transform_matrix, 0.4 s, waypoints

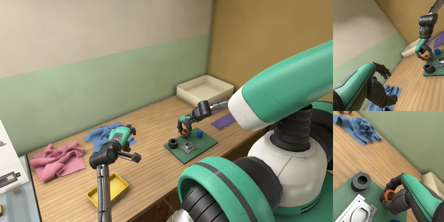R 558 -107 844, 0 -1 -100, 99 17 -1, 21, tips 14 28 124, 24 63 125, 5 64 124, -10 43 56, -22 42 51. L 532 203 964, 43 -38 -82, -61 55 -57, 54, tips 15 -12 124, 24 -81 126, 6 -81 125, -10 -40 66, -22 -39 59. Base. Camera -84 403 1530, 71 -44 -55, -54 -84 -2
right matrix: -0.170 0.985 -0.003 0.558 0.985 0.170 -0.013 -0.107 -0.013 -0.006 -1.000 0.844; gripper: 0.021; thumb: 0.014 0.028 0.124; index: 0.024 0.063 0.125; middle: 0.005 0.064 0.124; ring: -0.010 0.043 0.056; little: -0.022 0.042 0.051
left matrix: -0.669 -0.608 0.428 0.532 -0.743 0.550 -0.381 0.203 -0.004 -0.573 -0.820 0.964; gripper: 0.054; thumb: 0.015 -0.012 0.124; index: 0.024 -0.081 0.126; middle: 0.006 -0.081 0.125; ring: -0.010 -0.040 0.066; little: -0.022 -0.039 0.059
base: 0.000 0.000 0.000

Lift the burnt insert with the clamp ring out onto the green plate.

right matrix: -0.178 0.984 -0.003 0.558 0.984 0.178 -0.014 -0.108 -0.013 -0.006 -1.000 0.843; gripper: 0.025; thumb: 0.014 0.025 0.125; index: 0.024 0.066 0.125; middle: 0.005 0.067 0.124; ring: -0.011 0.043 0.056
left matrix: -0.669 -0.608 0.428 0.532 -0.743 0.550 -0.381 0.202 -0.004 -0.573 -0.820 0.964; gripper: 0.053; ring: -0.010 -0.040 0.065; little: -0.021 -0.039 0.059
